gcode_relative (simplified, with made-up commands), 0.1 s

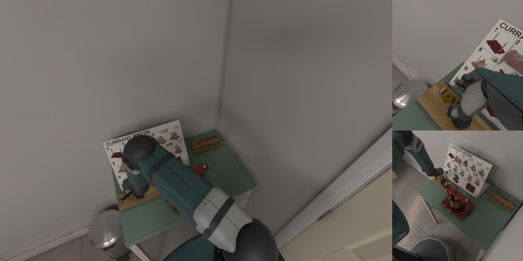R 559 298 66, -5 21 -98, 98 21 0, 42, tips 15 18 125, 24 75 126, 6 76 125. Base. Camera 14 143 1014, 64 -26 -72, -38 -93 0

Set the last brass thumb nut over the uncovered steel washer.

G91 G1 X5.9 Y6.5 Z-4.3 A0.0 B0.0 C0.0 S42.3
